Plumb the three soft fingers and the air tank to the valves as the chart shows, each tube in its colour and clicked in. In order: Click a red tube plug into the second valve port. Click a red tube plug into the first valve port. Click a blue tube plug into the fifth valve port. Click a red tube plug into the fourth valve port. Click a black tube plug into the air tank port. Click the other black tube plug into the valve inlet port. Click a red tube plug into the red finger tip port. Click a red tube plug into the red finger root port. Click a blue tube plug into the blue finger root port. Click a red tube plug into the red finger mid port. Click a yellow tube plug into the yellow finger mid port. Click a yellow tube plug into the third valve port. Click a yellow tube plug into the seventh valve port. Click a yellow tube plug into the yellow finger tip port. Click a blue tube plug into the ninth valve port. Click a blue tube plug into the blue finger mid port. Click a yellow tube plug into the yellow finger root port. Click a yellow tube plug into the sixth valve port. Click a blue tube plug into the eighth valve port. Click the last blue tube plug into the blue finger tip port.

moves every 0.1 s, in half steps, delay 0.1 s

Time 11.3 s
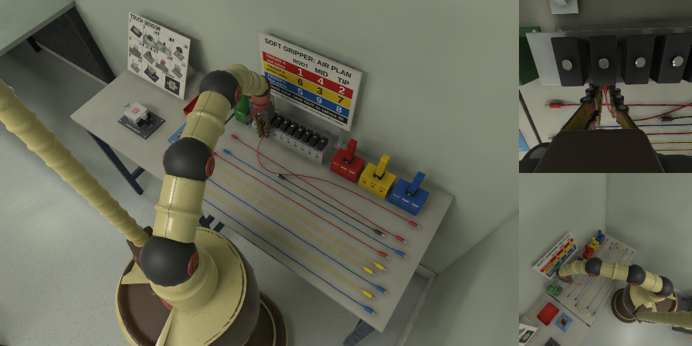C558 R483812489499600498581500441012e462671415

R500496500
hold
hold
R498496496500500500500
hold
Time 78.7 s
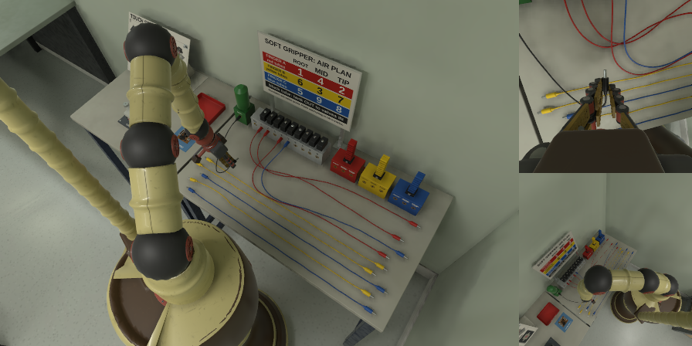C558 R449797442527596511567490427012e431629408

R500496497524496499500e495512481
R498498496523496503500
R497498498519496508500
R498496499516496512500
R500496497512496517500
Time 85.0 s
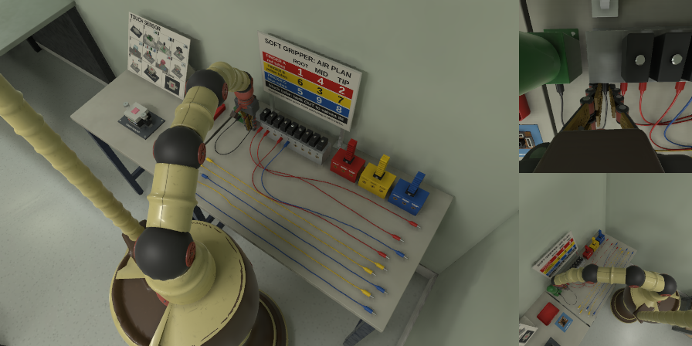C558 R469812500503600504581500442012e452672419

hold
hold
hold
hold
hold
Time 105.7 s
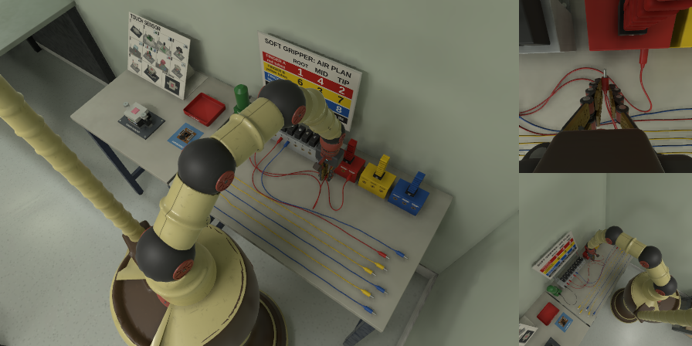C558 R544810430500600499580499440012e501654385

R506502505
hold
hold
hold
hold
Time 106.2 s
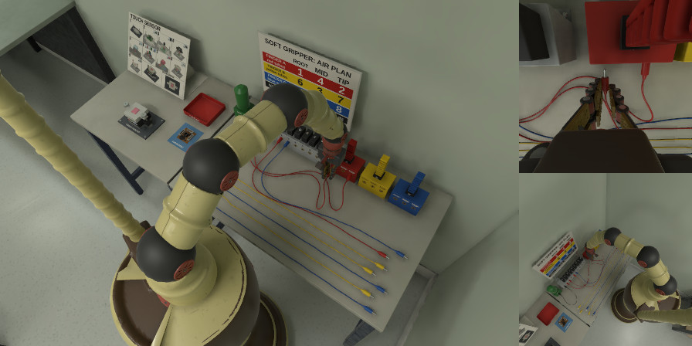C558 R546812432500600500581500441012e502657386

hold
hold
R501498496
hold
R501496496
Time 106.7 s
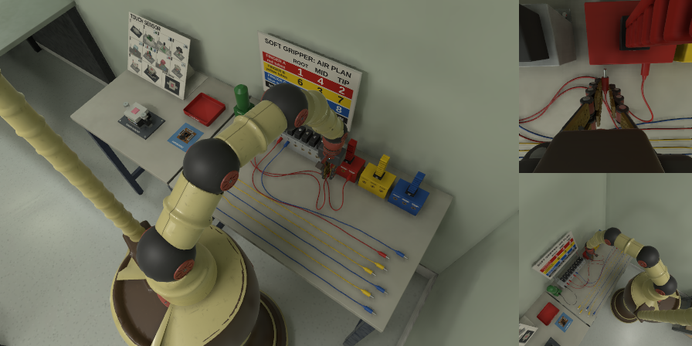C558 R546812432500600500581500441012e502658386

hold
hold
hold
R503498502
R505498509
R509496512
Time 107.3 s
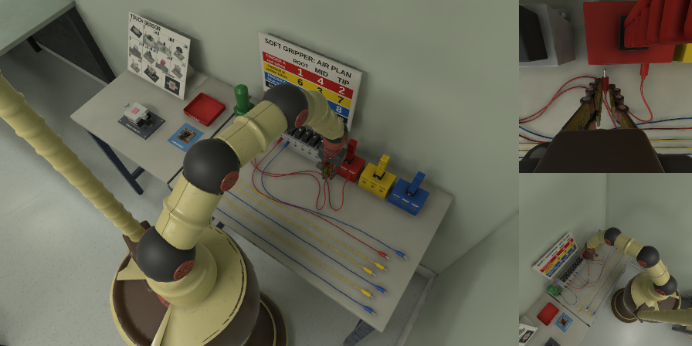C558 R546812432500600500581500441012e502658386

R509496512
R508496509
R508496509
R511494511503500500500
R516494518
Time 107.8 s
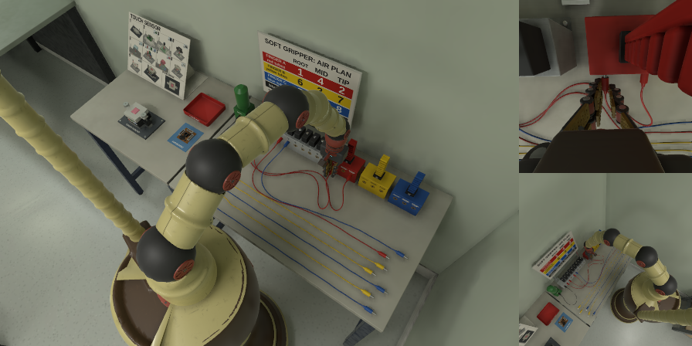C558 R548812435500600499581500441012e503660387

R517494521
R515492517
R513492516
hold
R505494504
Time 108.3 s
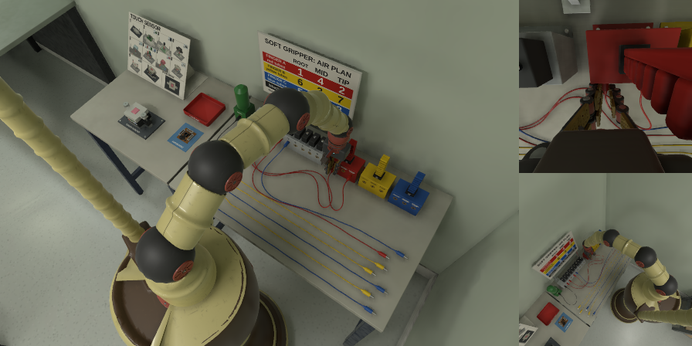C558 R550812438499600499581500441012e503663388

R501494498
R500496497
hold
hold
R498496496
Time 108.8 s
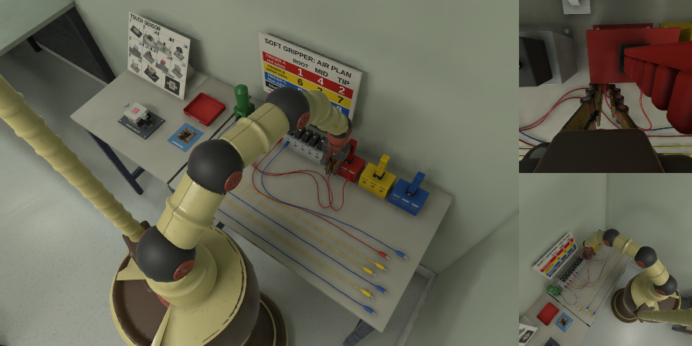C558 R550812438500600500581500441012e503662388

hold
R498494496500500500500
hold
R498496496500500500515
hold
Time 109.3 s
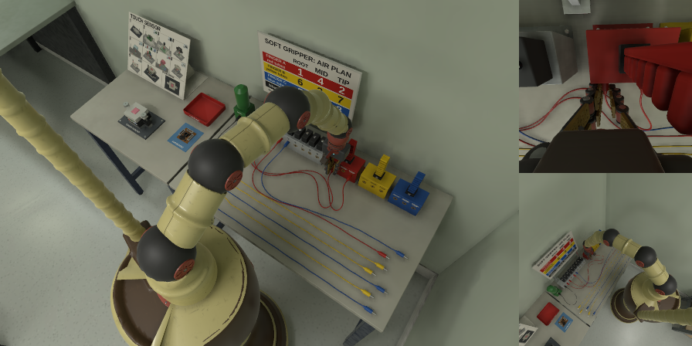C558 R550812438500600500581500441012e503661388

hold
hold
hold
hold
hold
hold
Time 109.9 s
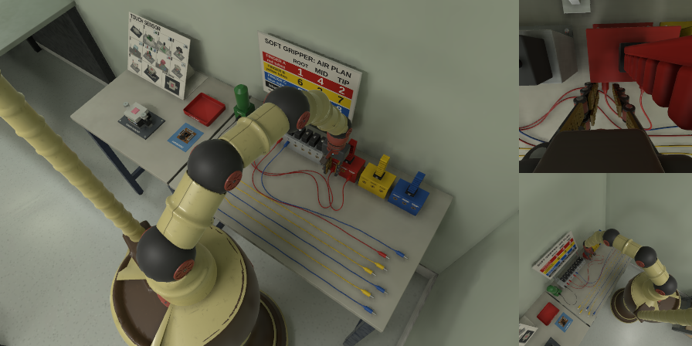C558 R550812437500600500581500441027e503661388

R500490497
R500476497
R501460486501502498500
R503452461501508498500
R512454430500518500500
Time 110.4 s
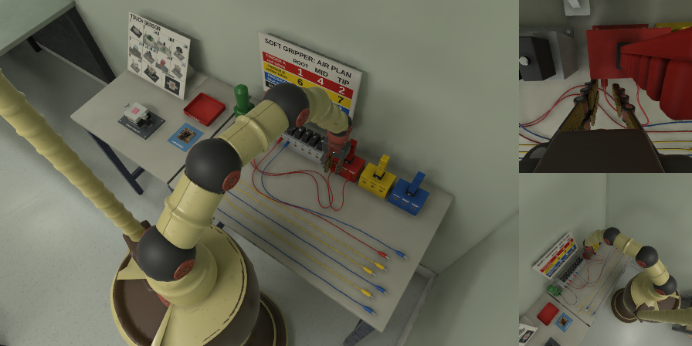C558 R550808436501600501580500440027e502658387

R528470403500534500500
R547486389499546502500
R558498388499558502500
R568500398500564500500
R570504402500568500500
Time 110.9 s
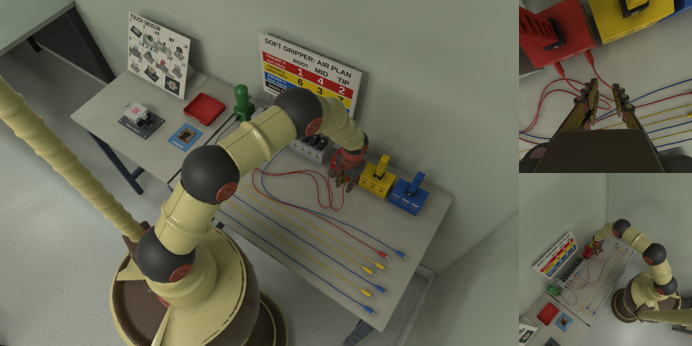C558 R560803411501600501553500415027e508648374

R570504405498568499500
R570502405497568500500
R568502404498568499500
R571504403500568500500
R572504406498566499500
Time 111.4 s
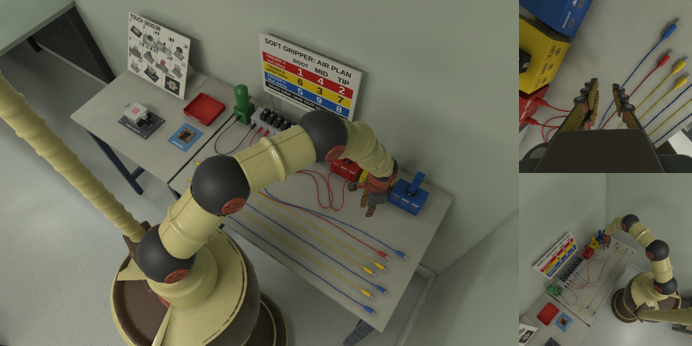C558 R578805387500600500494500400027e519650359

R570504408498564499500
R563506410498560499500
R556510417498550499500
R547514428498538499500
R537516440498528499500
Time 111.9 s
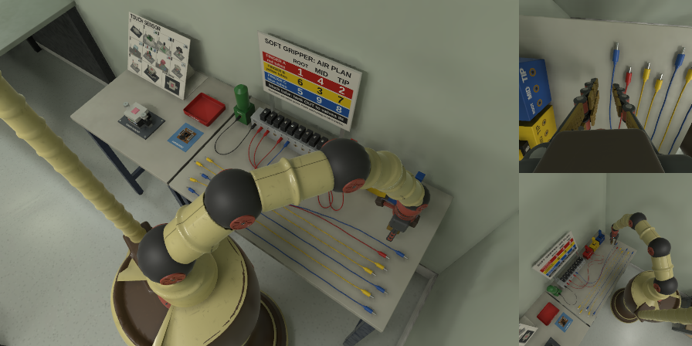C558 R595807364500600500446499416027e529656345

R529514454500520497500
R518510471500510497500
R509504482498504499500
hold
hold
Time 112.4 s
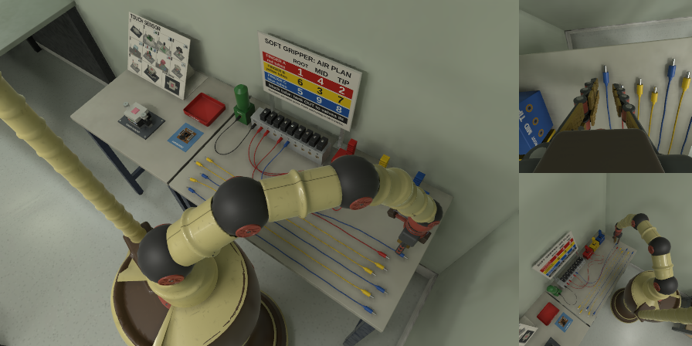C558 R600811355500600499435499424027e533661339

R497494500501500498500
hold
hold
R497512500
R496528502500498500500
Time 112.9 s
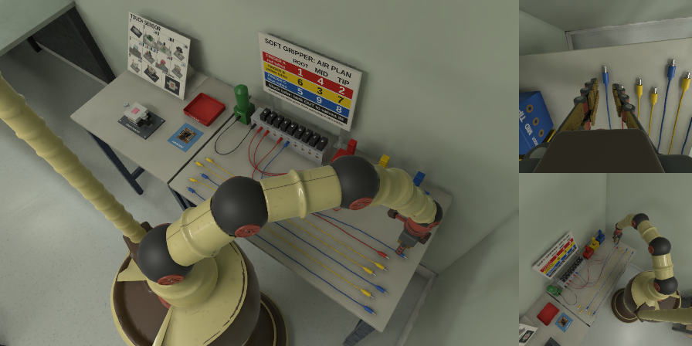C558 R600811355500600500435500424027e533661338

R495542503500496500500
R498542503
R494534501
R496522499
R496508499
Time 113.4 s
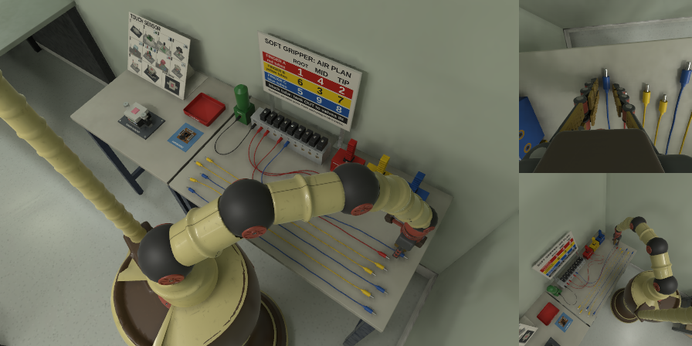C558 R600821355500600500437500423027e534670339

R496502499
R497498500500500500490
R497498500500500500473
hold
hold
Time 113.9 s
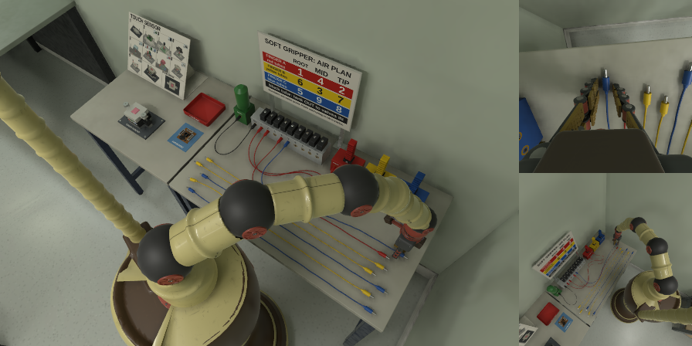C558 R600822355500600500437500423027e535671339

hold
hold
R497496500
hold
hold
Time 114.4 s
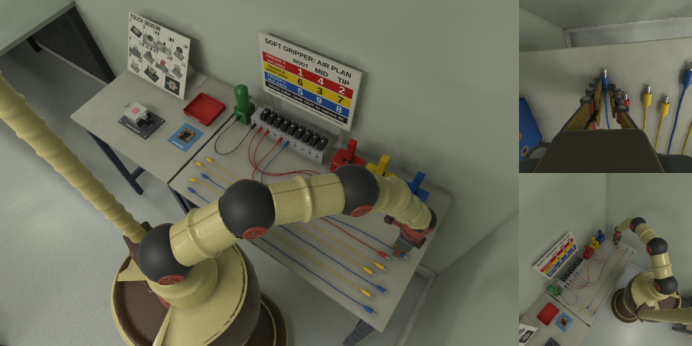C558 R600823355500600500437500423012e535671339

hold
hold
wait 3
R495494503
hold
hold
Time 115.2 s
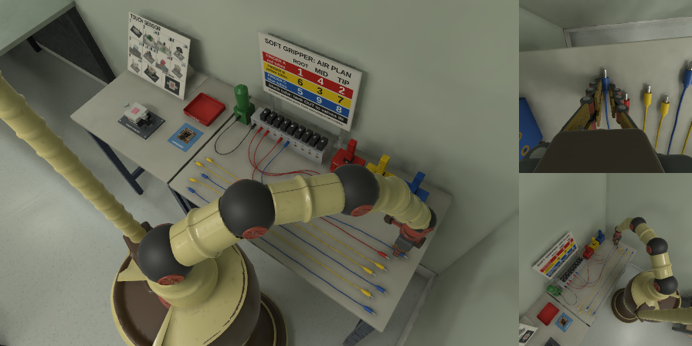C558 R600822355500600500437500423012e535671339

hold
R496482499
R496466502500498500500
R494442511500490500500
R490432523500480500500
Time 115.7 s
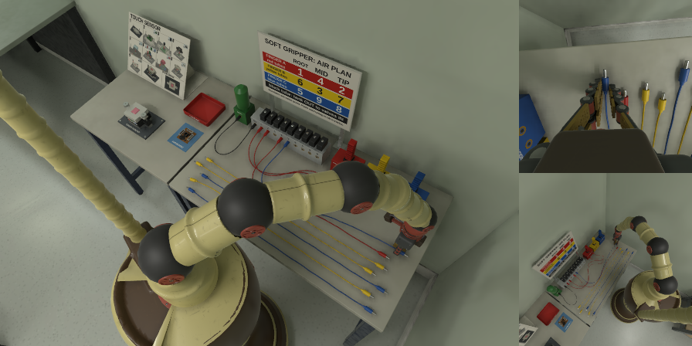C558 R600818356500600500438500422012e534668339

R485436542500460500500
R478456557499440502500
R479474559499426502500
R483482553500420500500
R486486547500418500500
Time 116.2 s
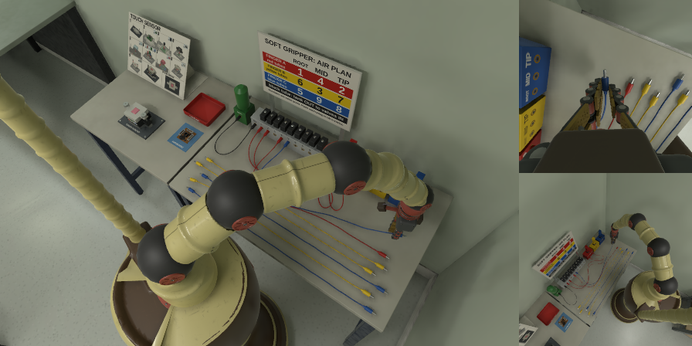C558 R596807368500600500480500402012e530658345

R484488543500416500500
R484490543500416500500
R483490540502418501500
R485492539502424501500
R489494537500430500500
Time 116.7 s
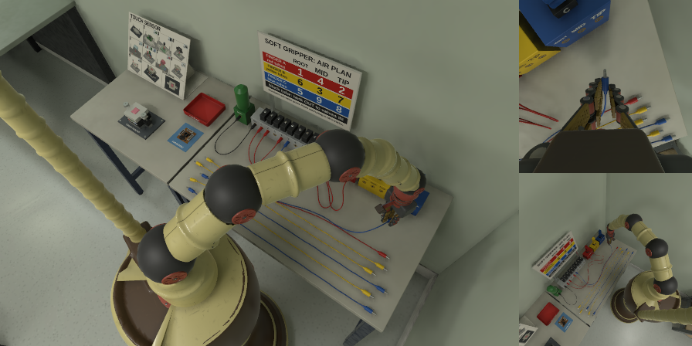C558 R593805379500600500551500414012e527657351

R497502539500444500500
R506512541500458500500
R515524542500474500500
R523528539501488498500
R520522529
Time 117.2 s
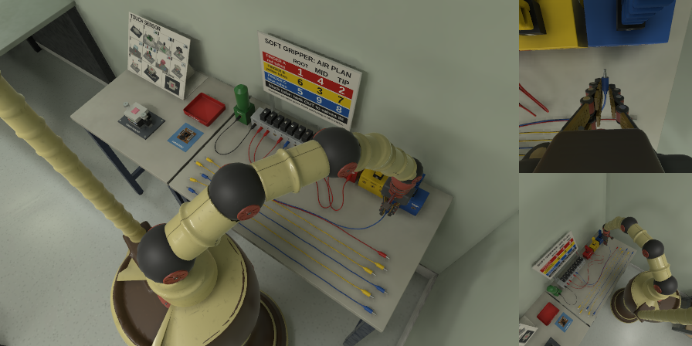C558 R595809389500600500580500440012e527662357

R510514516
R502502507
hold
R498496499
hold
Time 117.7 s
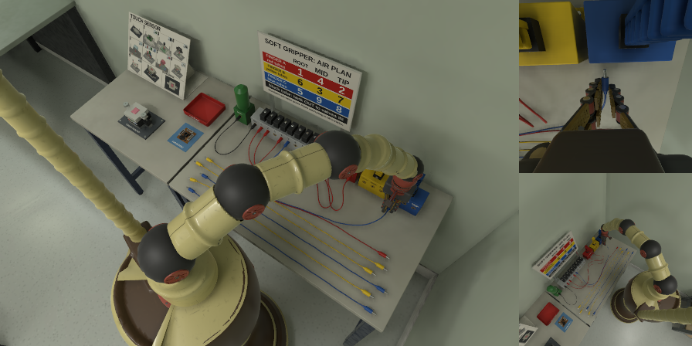C558 R597812393500600500580500441012e528668360

R500498500
R503498505
R509500512
R510500513
R509496512
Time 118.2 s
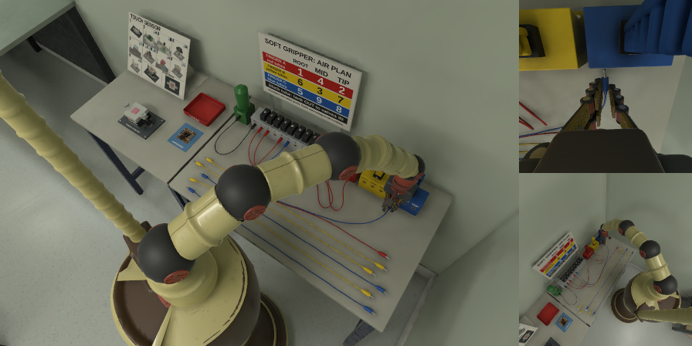C558 R599813395500600500580500441012e528670360

R507494511
R507496511
R510496513
R512494517
R514494518
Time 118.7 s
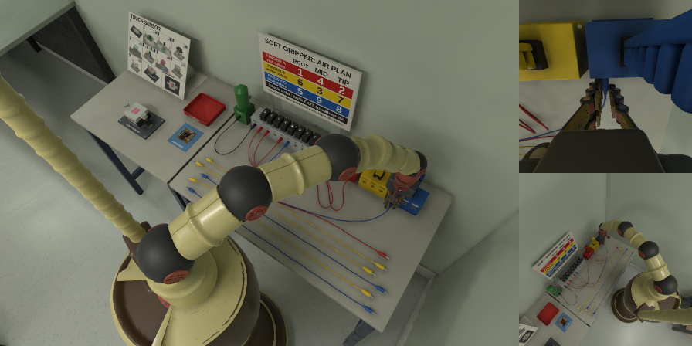C558 R601812397500600500580500441012e529674361

R514494518
R513494516
hold
R505494504
R500496500
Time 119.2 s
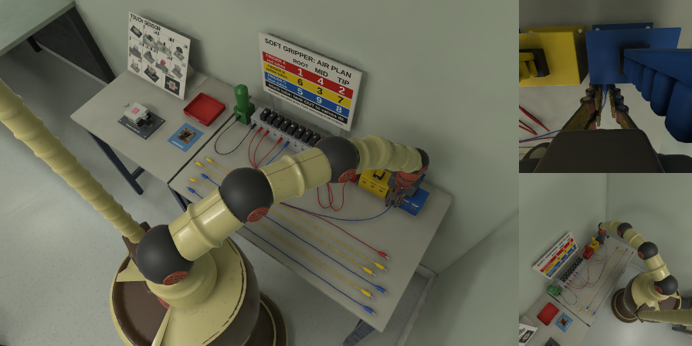C558 R602812399499600499580501441012e529677363

R500496497
hold
hold
R497496498
hold
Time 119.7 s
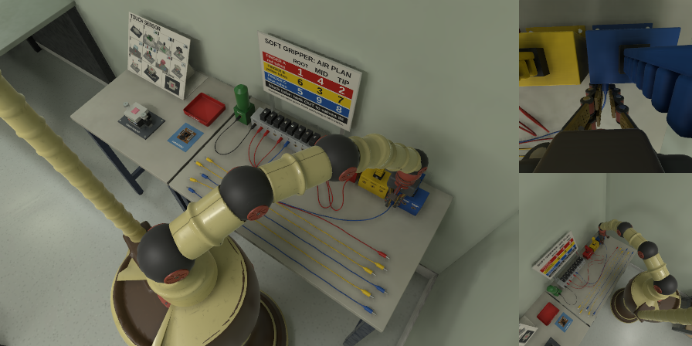C558 R602813399500600500581500441012e529675362

R497496498500500500500
hold
R497496498500500500515
hold
hold
hold
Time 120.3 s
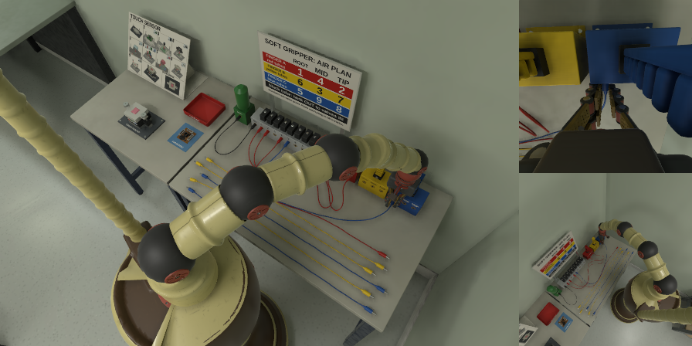C558 R602813399500600500581500441012e529675362

hold
hold
hold
hold
R498490499
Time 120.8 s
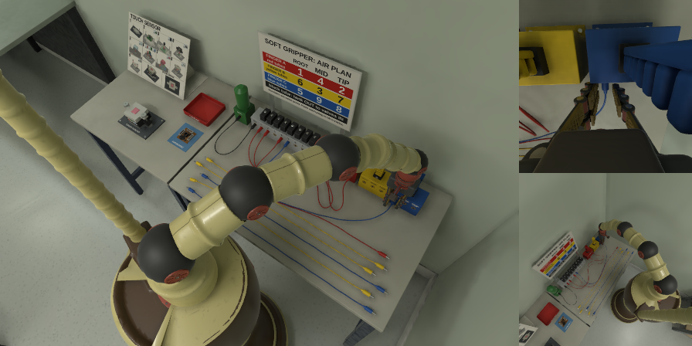C558 R602813398500600500580500441027e529675362

R498476496
R493460487500502500500
R484450465500510500500
R477454441500526500500
R473470428500550500500
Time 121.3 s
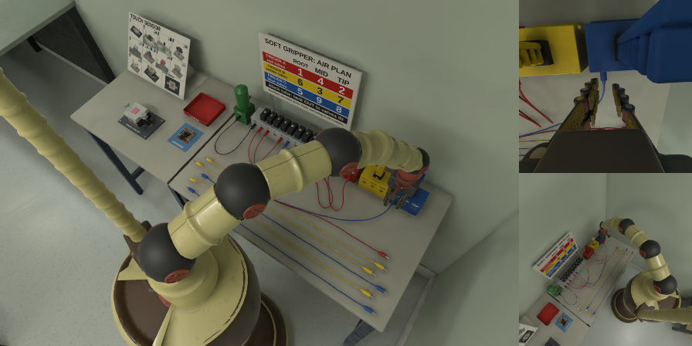C558 R600805394500600500578500437027e528667360

R471490426500570500500
R476502437500582500500
R481504447500588500500
R480506451499592502500
R477506451499592502500
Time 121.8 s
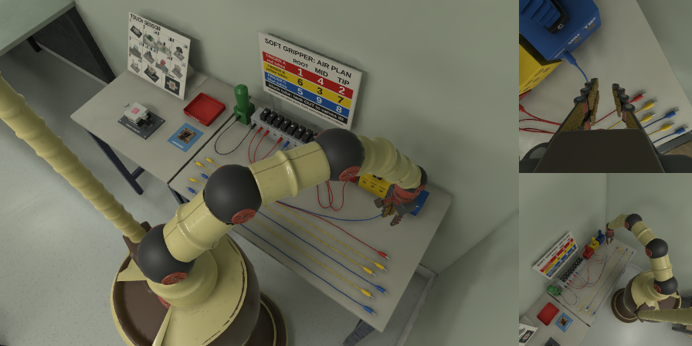C558 R594804378501600500522500402027e527656352

R477506451500590500500
R478508450500582500500
R476514443499570502500
R477516441500554500500
R475518442500536500500
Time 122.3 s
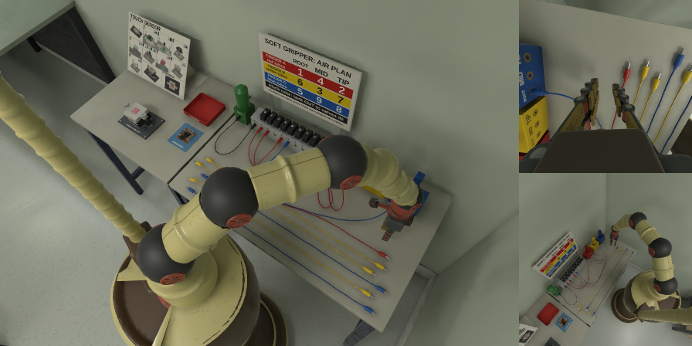C558 R589807365500600500452500412027e527654346

R477516451500522500500
R486508466498512499500
R491504480498506499500
R493500492
hold
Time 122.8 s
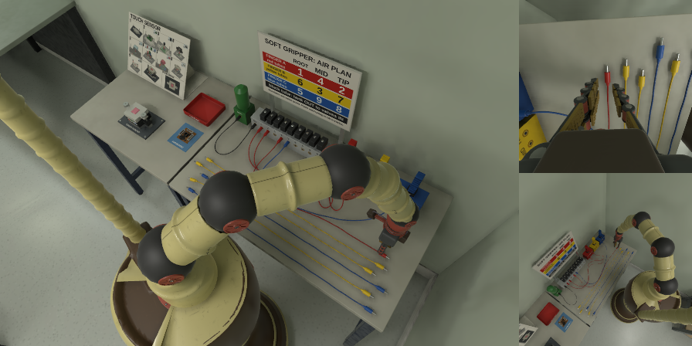C558 R585811355501600500439500421027e528654340

hold
hold
R497510498
R497526498502500501500
R494540498
R497542500
